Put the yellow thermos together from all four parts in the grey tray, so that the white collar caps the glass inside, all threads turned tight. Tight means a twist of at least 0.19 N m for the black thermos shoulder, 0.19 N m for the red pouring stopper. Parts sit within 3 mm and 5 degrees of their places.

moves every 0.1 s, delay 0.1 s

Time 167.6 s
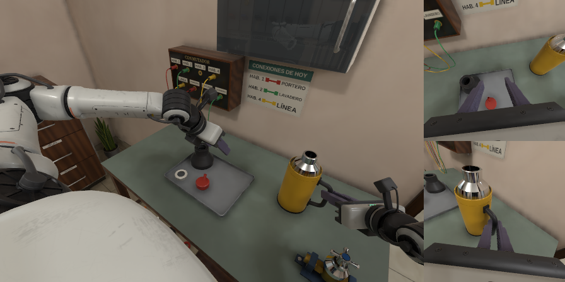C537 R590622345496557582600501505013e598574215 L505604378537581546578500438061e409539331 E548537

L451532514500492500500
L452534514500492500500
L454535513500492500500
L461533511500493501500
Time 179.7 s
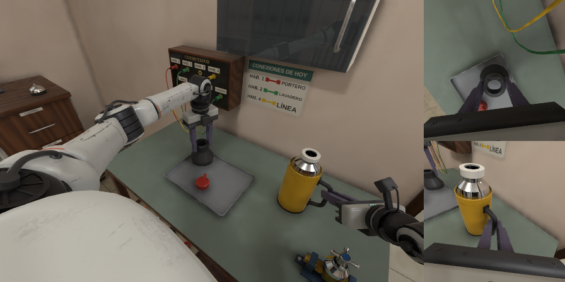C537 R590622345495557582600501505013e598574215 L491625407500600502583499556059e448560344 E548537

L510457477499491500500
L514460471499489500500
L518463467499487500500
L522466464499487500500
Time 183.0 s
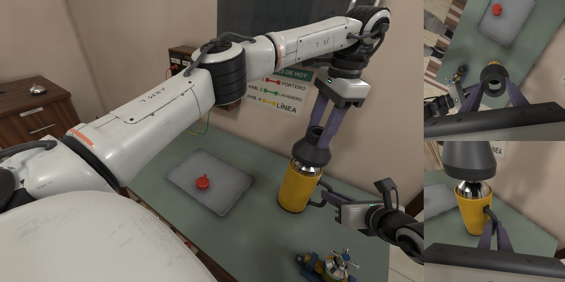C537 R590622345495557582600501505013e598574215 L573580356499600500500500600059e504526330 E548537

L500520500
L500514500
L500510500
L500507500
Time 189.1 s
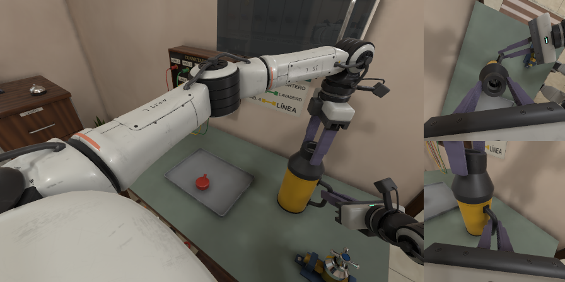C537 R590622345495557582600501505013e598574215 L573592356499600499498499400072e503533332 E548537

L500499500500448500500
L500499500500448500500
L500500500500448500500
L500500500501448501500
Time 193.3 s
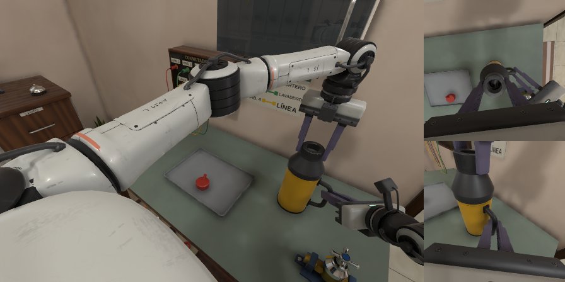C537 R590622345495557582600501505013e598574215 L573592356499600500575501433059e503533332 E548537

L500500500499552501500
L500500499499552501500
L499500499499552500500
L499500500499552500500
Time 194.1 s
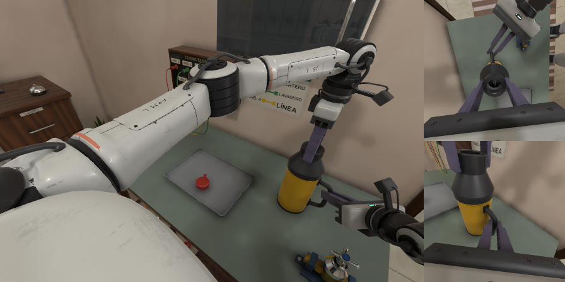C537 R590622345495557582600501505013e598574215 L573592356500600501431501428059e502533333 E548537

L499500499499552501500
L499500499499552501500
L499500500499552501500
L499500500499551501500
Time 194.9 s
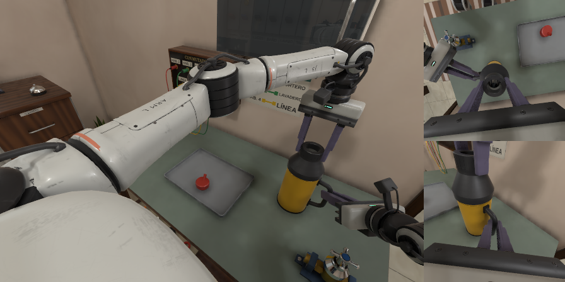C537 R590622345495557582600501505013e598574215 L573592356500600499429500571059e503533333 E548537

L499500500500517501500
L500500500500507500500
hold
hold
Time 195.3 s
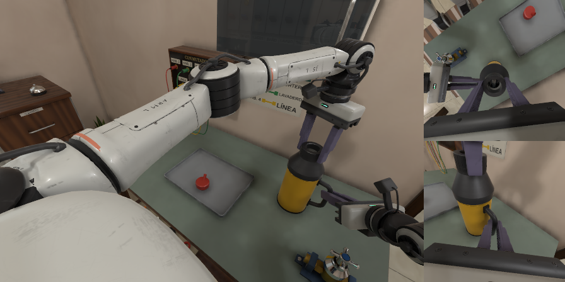C537 R590622345495557582600501505013e598574215 L573592356499600499453500588059e503533332 E548537

L499500500500500501500
hold
L500500500
hold
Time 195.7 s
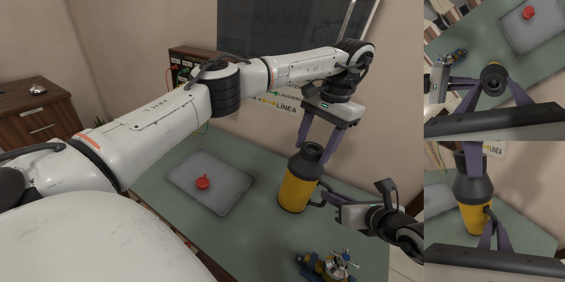C537 R590622345495557582600501505013e598574215 L573592356499600499454500589072e503533332 E548537

hold
L500500500501478500500
L500500500501456500500
L500500500500448500500
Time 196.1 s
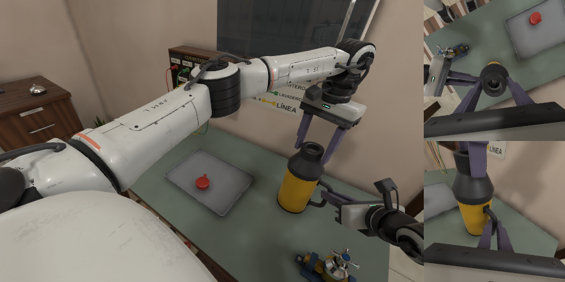C537 R590622345495557582600501505013e598574215 L573592356499600500434499576072e503533332 E548537

L500500500500447500500
L500500500500448500500
L500500500501448500500
L500500500501448500500
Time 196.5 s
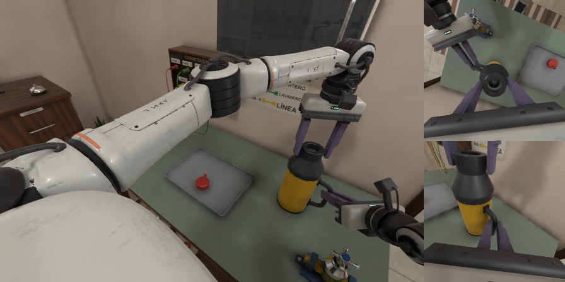C537 R590622345495557582600501505013e598574215 L573592356499600500401499515072e503533332 E548537

L500500500500448500500
L500500500500448500500
L500500500500448500500
L500500500501448500500
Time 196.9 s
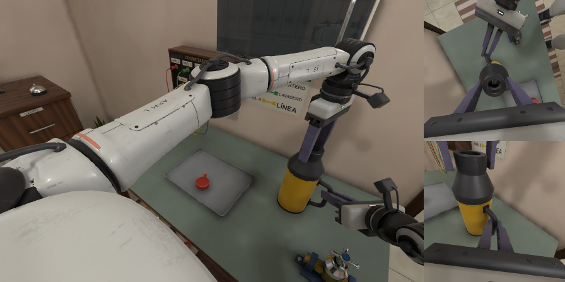C537 R590622345495557582600501505013e598574215 L573592356499600500427499432072e503533332 E548537

L500500500501448500500
L500500500500448500500
L500500500500448500500
L500500500501448500500
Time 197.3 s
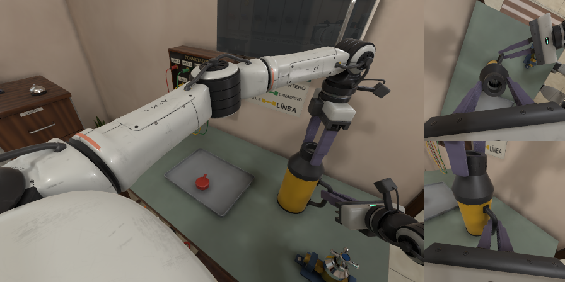C537 R590622345495557582600501505013e598574215 L573592356499600500489500401072e503533332 E548537

L500500500501448500500
L499500500500448500500
L500500500500448500500
L500500500501448500500
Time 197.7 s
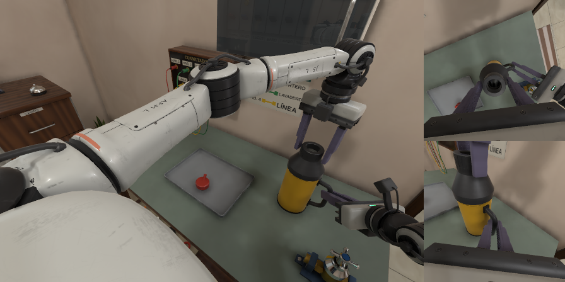C537 R590622345495557582600501505013e598574215 L573592356499600500571500430072e503533332 E548537

L500500500501448500500
L500500501500448500500
L500500500500448500500
L500500499500448500500
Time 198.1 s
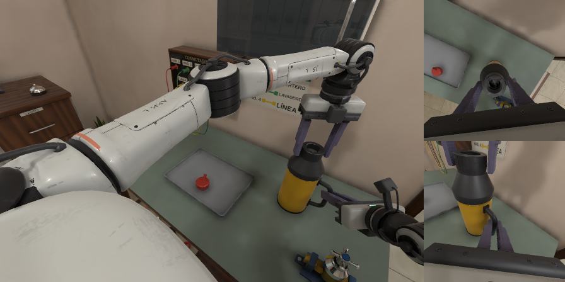C537 R590622345495557582600501505013e598574215 L573592356500600500600500502072e503533332 E548537

L500500500500448500500e500496500
L500500500500448501500
L500500500501448501500
L500500500501448500500
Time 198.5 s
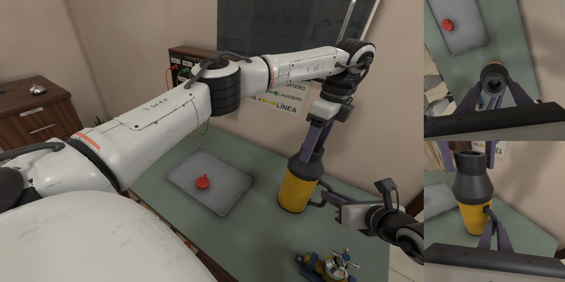C537 R590622345495557582600501505013e598574215 L573592356499600500568501573072e503532332 E548537

L500500500500449500500
L500500500500459500500
L500500500500471500460
L499500500500483500460
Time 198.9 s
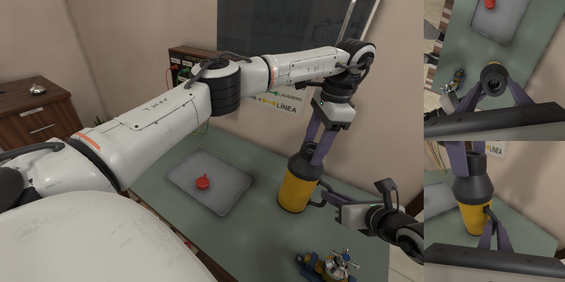C537 R590622345495557582600501505013e598574215 L573592356499600500511500599072e503532332 E548537

L500500500500492500460
L500500500500497500460
L500500500500500500490
L500500500500501500490
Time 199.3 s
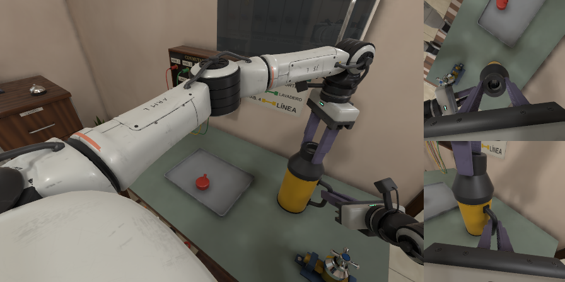C537 R590622345495557582600501505013e598574215 L573592356499600500494500600059e503532332 E548537

L500500500500500500490
hold
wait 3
L500500500500523500500
L500500500500545500500
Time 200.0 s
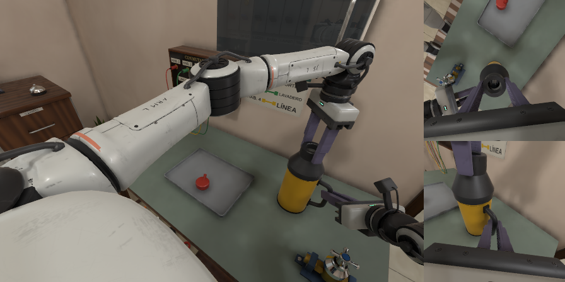C537 R590622345495557582600501505013e598574215 L573592356499600500494500600059e503532332 E548537

L500500500499551500500
L500500499499552500500
L500500499499552500500
L500500499499552500500
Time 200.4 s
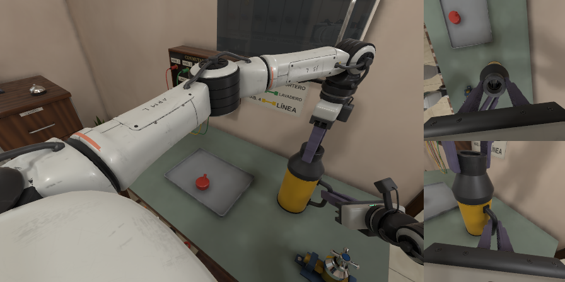C537 R590622345495557582600501505013e598574215 L573592356499600501571500571059e503532332 E548537

L500500499499552500500
L500500499499552500500
L500500499499553501500
L500500499499553501500
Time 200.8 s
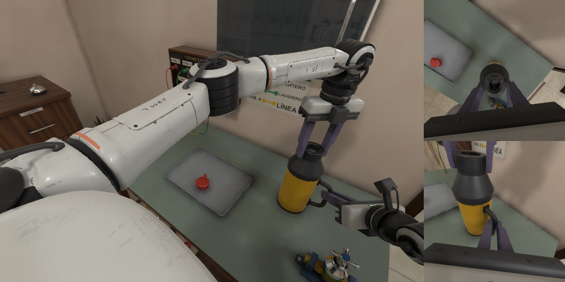C537 R590622345495557582600501505013e598574215 L573593357500600501600500509059e502532333 E548537

L499500499499552501500
L499500499499552501500
L499500499499552501500
L499500499499552501500
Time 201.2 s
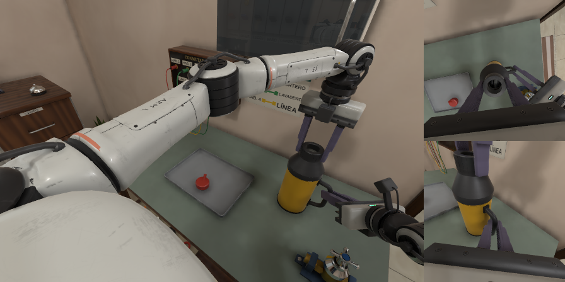C537 R590622345495557582600501505013e598574215 L573593356500600500575500434059e502533333 E548537

L499500499499552501500
L499500499499552501500
L499500500499552500500
L499500500499552500500
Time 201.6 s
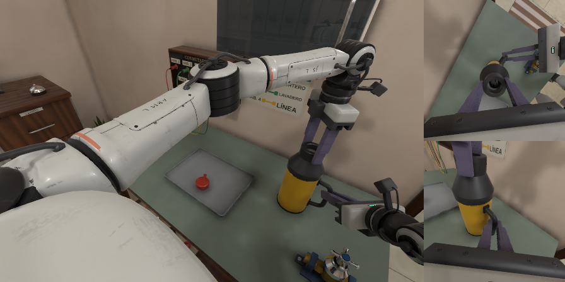C537 R590622345495557582600501505013e598574215 L573593356500600500494500400059e503533333 E548537

L499500500499552501500
L499500499499552501500
L499500499499552501500
L499500500499553501500
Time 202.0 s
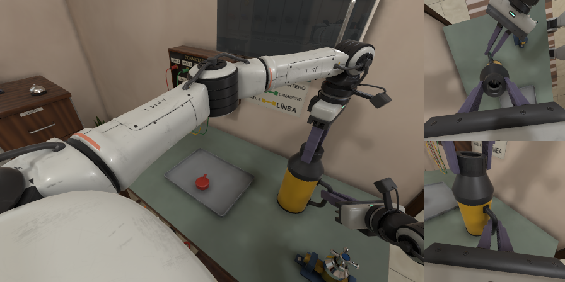C537 R590622345495557582600501505013e598574215 L573593356500600501431500428059e502533333 E548537

L499500500499552501500
L499500500499552501500
L499500500499552501500
L499500500499552501500
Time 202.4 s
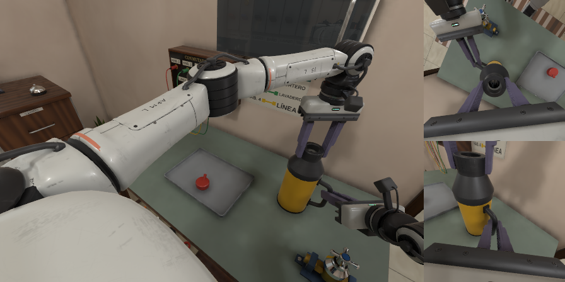C537 R590622345495557582600501505013e598574215 L573593356500600500400500510059e502533333 E548537

L499500500500552501500
L500500500500551501500
L500500500500541501500
L500500500500529501512
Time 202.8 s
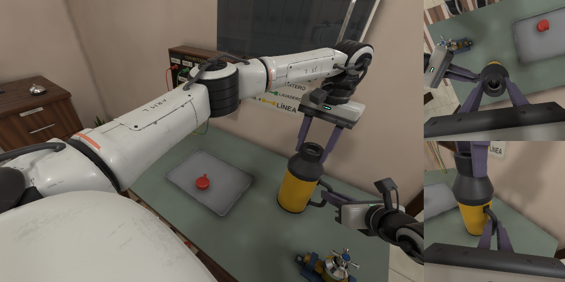C537 R590622345495557582600501505013e598574215 L573593356500600500436500576059e503533333 E548537

L500500500500517500500
L500500500500508500500
hold
hold
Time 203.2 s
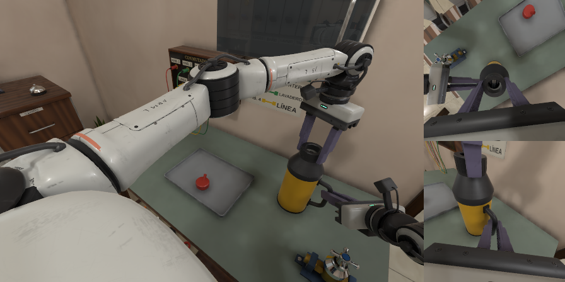C537 R590622345495557582600501505013e598574215 L573593356500600500455500589062e503533333 E548537

hold
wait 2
L500500500500481500500
L500500500500461500500
L500500500501454501500
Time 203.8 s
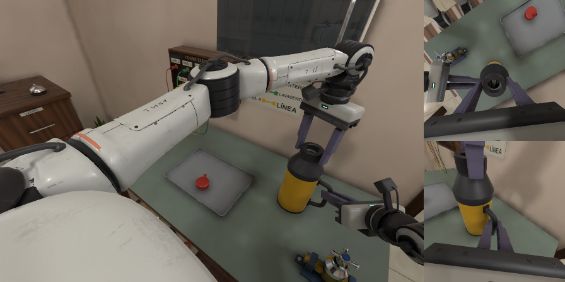C537 R590622345495557582600501505013e598574215 L573593356499600500451500587071e503533333 E548537

L500500500501454501500
L500500500500454500500
L500500500500454499500
L500500500500454500500
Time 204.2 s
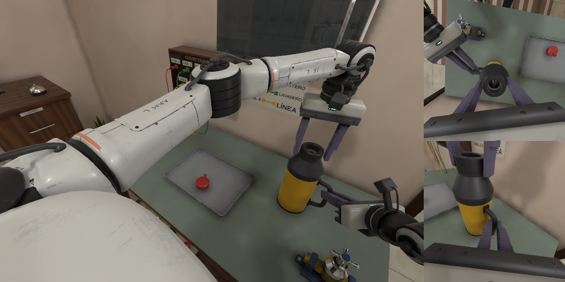C537 R590622345495557582600501505013e598574215 L573593356499600500406499535071e503533332 E548537

L500500500500454500500
L500500500501455500500
L500500500501456500500
L500499500500463500500
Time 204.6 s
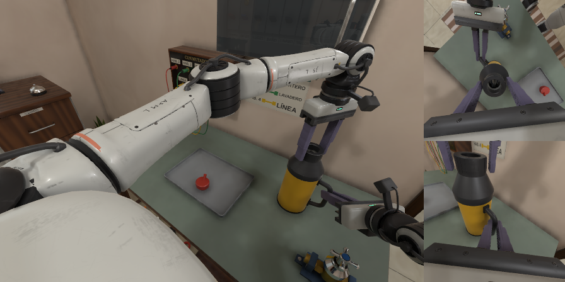C537 R590622345495557582600501505013e598574215 L573593356499600500409499458071e503533332 E548537

L500499500500472500460
L500500500500483500460
L500500500500492500460
hold
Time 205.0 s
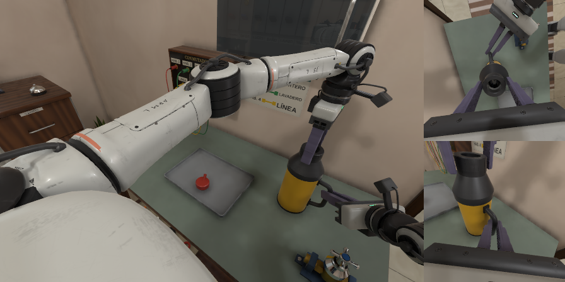C537 R590622345495557582600501505013e598574215 L573593356499600500436499423071e503533332 E548537

L500500500500500500460
L500500500500500500490
L500500500500500500490
L500500500500500500490
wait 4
L500500500500520500500
L500500500500539500500
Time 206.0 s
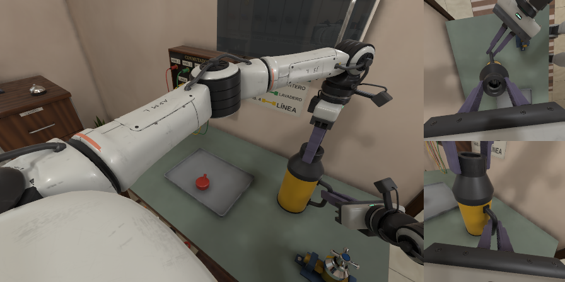C537 R590622345495557582600501505013e598574215 L573593356499600500438499421059e503533332 E548537

L500500500499545500500
L500500500499545500500
L500500500499545500500
L500500500499545500500
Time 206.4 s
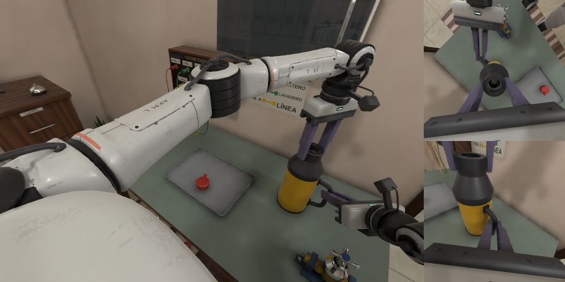C537 R590622345495557582600501505013e598574215 L573593357499600500406499466059e503533332 E548537

L500500499499545500500
L500500499499544500500
L500500499499538500500
L500500499499530500500
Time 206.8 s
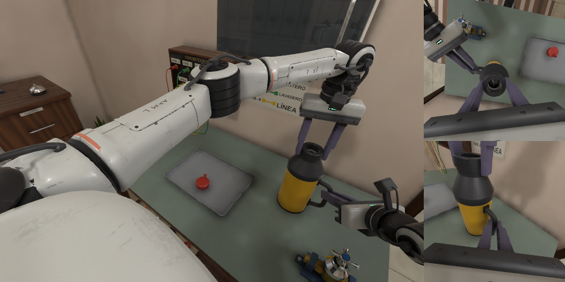C537 R590622345496557582600501505013e598575215 L573593357499600500409499541059e503533332 E548537

L499500498499520501500
L498501498499512501500
L498501499499507501500
hold
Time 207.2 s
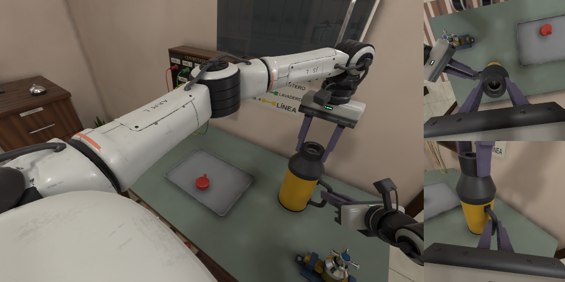C537 R590622345495557582600500505014e598575215 L574593357500600500425500566060e503533332 E548537

hold
L500500500500500500500
hold
hold
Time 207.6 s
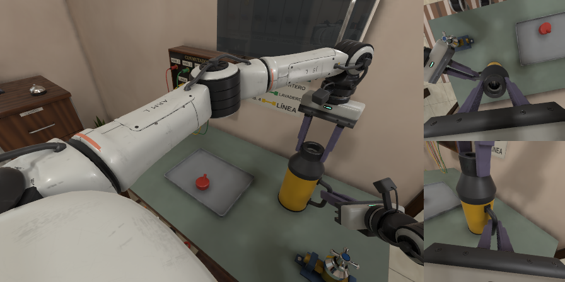C537 R590622345495557582600500506013e598574215 L574593357500600500425500567060e503533332 E548537

hold
L500500500500500500500
hold
hold
hold
L500500500500500500512
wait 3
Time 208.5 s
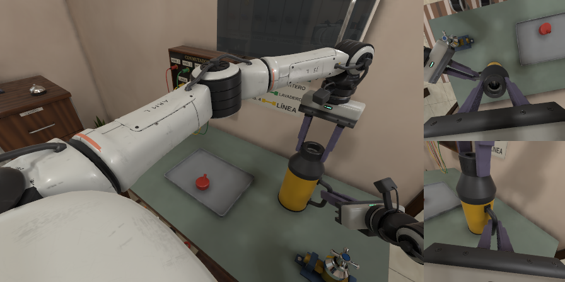C537 R590622345495557582600501506013e598574215 L574593357500600500425500566060e504533332 E548537

hold
hold
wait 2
L499500499500482501500
L499500499500462501500
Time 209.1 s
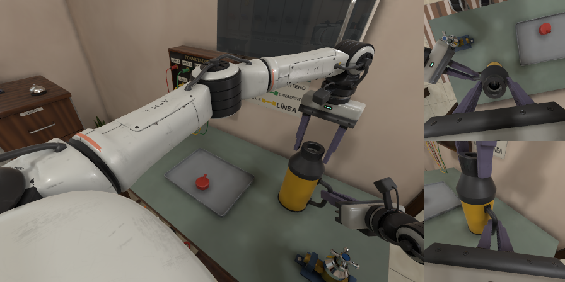C537 R590622345495557582600501506013e598574215 L574593357500600500423500563072e503533332 E548537

L500500500501454500500
L501500500501452500500
L501500501500452500500
L501500501500452500500
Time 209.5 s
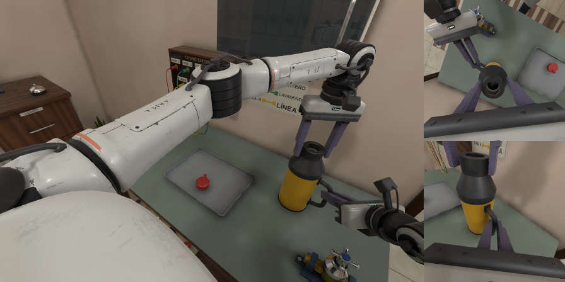C537 R590622345495557582600501506013e598574215 L574593357499600500400499498072e504533332 E548537

L501500500500452500500
L501501500501453500500
L501501501501453500500
L501500501500452500500
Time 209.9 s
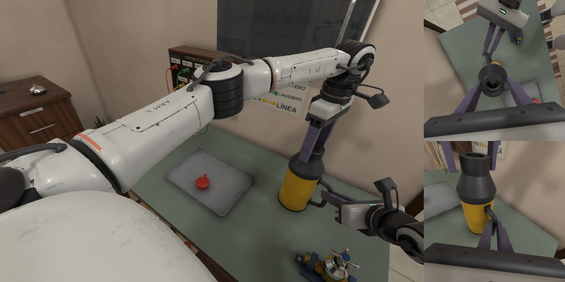C537 R590622345495557582600501506013e598574215 L574593357499600500427499432072e504533331 E548537

L501500501500452500500
L500500501501454500500
L500500500501462500500
L500500500500472500460
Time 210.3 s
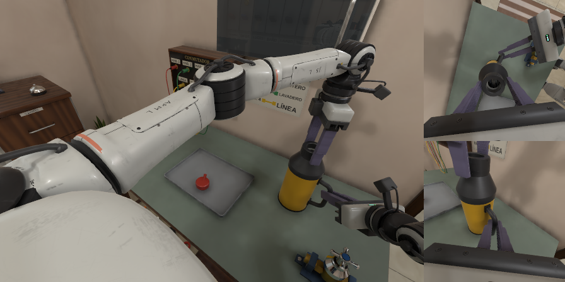C537 R590622345495557582600501506013e598574215 L574593357499600500482500402072e505533331 E548537

L500500500500483500460
L500500500500492500460
hold
hold
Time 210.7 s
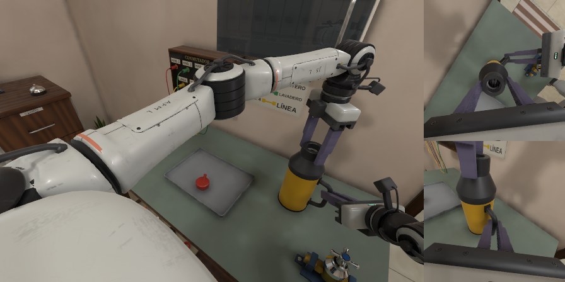C537 R590622345495557582600501506013e598574215 L574593357499600500512500401064e505533331 E548537

L501500499500500500460
L501500499500500500490
L500500499500500500490
L500500500500500500490
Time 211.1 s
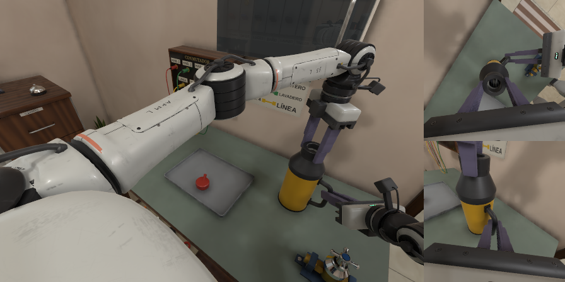C537 R590622345495557582600501506013e598574215 L574593358499600500512500401060e505533331 E548537

hold
hold
hold
L500500499500516500500
L500500499500531500500
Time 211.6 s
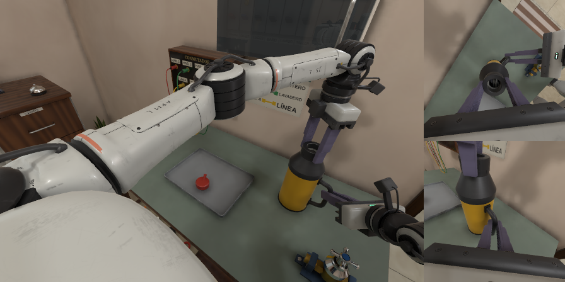C537 R590622345495557582600501505013e598574215 L574593358499600500512500401060e505533331 E548537

L500500498499537500500
L500501497498538500500
L501501496498535500500
L500502494497530501500
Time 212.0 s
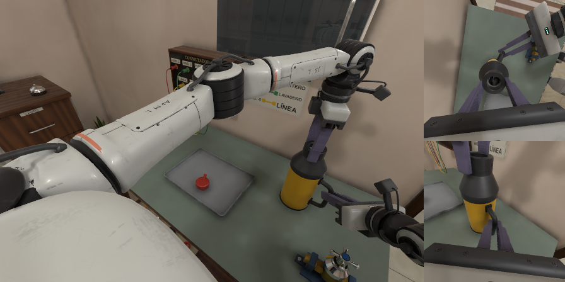C537 R590622344496557582600500505014e598575215 L574593359500600502473502404059e504533331 E548537

L500502493496522501500
L500502492496514501500
hold
hold
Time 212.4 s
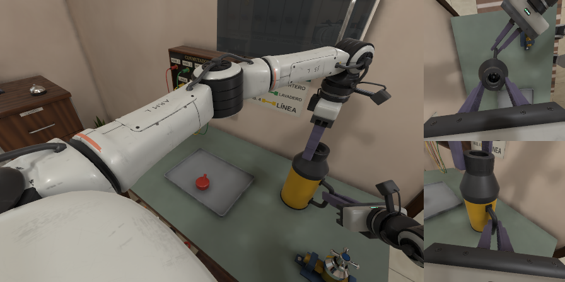C537 R591623344496557582600501505014e598575214 L574592360500600503441502419059e504533332 E548537

L501502492
R497496504 L501501492
R497495504500498499500 L500500492
R496493504499496499500 L499499492496500501500
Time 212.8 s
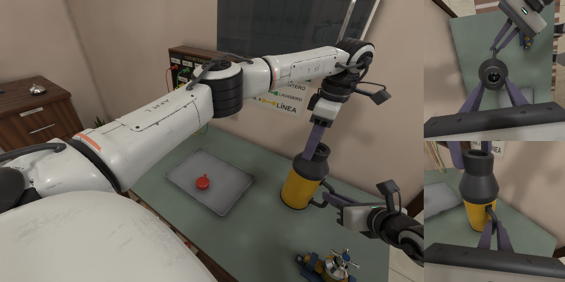C537 R591623344496557582600501505014e598575214 L574592359500600503439502421058e504533331 E548537

R495493504499494499500 L497498491495497500500
R495492505499493499500 L496498491496496500500
R494494505499492499500 L494499491495495500500
R493495505499492499500 L494501491495494500500
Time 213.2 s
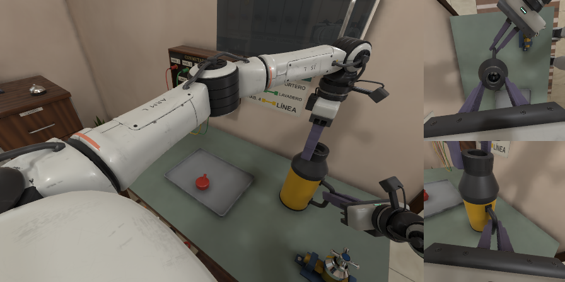C537 R591622344490559580599501512014e599572215 L572592359499600501444500417058e502533333 E548537

R494496505499493499500 L495502491495495500500
R494497505500494499500 L496503491496497500500
R495497504 L498503492496499500490
R495498504501498500500 L500503493
